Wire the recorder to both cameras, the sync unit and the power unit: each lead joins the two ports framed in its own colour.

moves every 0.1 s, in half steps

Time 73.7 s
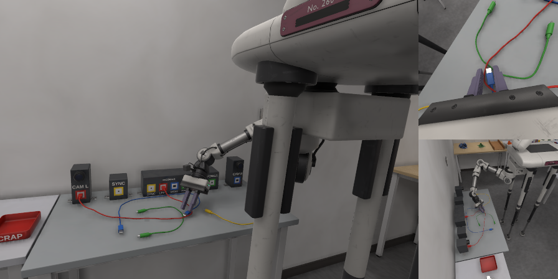C511 R482611458472578445411500546023e577519484

R504516508
R507506514
R510502517
R509504516
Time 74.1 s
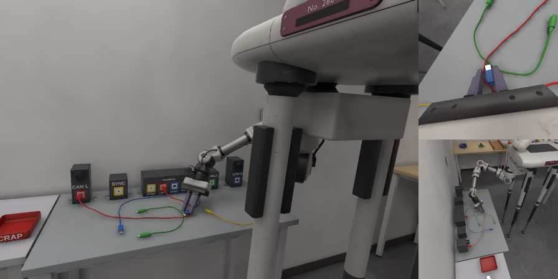C511 R483613460472578445411500546023e578521484

R505504511
hold
hold
R500500500500500500477
hold
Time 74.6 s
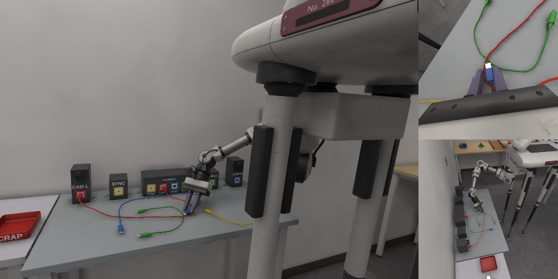C511 R484614462471578445411500546023e578521484

hold
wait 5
R500500500500500500510
R500500500500500500508
hold
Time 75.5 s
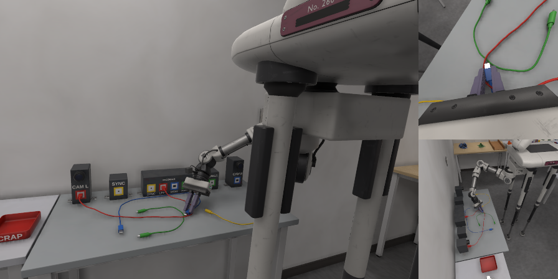C511 R484614462471578445411500546014e578521484

hold
hold
hold
R503500502
R504500508
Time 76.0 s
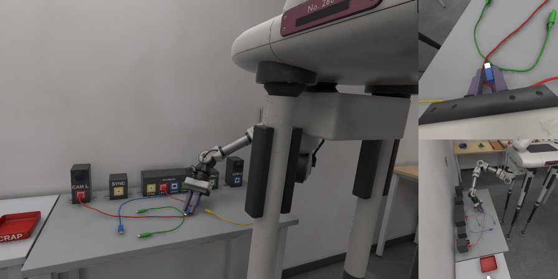C511 R484614462471578445411500546022e578521484

R505500511500500500477
hold
hold
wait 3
R500484500500498500500
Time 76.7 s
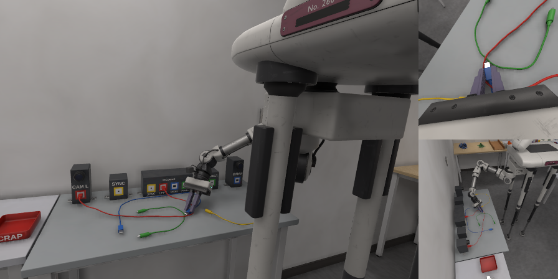C511 R485614463471578445411500546014e579522484

R500468500500492500500
R500452500500480500500
R500442500500468500500
R502430504500452500500
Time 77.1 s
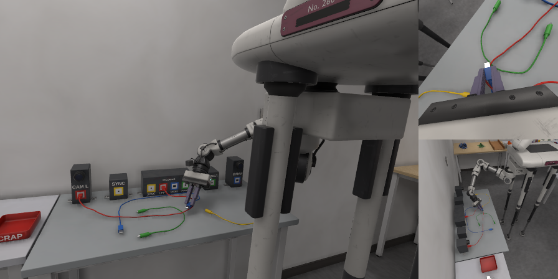C511 R485605463479579442406500534014e577518484

R507424507500438500500
R518430520500428500500
R531446533500424500500
R541470543498422499500
